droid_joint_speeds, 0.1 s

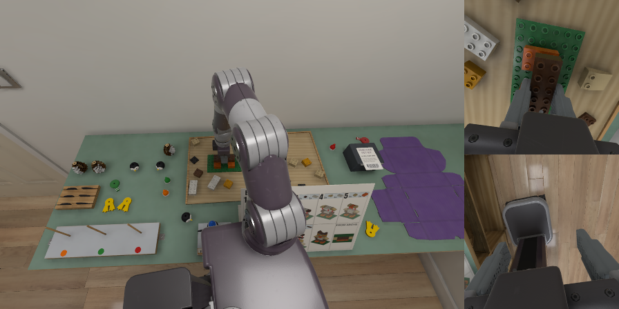R joints -5 -5 39 121 0 24 5, 306 -166 239, 0 0 -100, 0 -100 0, 94. L joints 99 47 31 85 0 16 74, -2 579 63, 0 1 -100, 12 99 1, 31. Torso joints 804. Base. Head 81 57. Camera -49 71 867, 9 54 -84, 99 -16 0

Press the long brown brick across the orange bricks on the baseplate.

[0.00, 0.00, 0.00, 0.00, 0.00, 0.00, 0.00, 0.00, 0.02, 0.08, 0.00, -0.06, 0.01, -0.01, -0.03, 0.78, 0.000, 0.000, 0.000, 0.00, 0.00, 0.00]
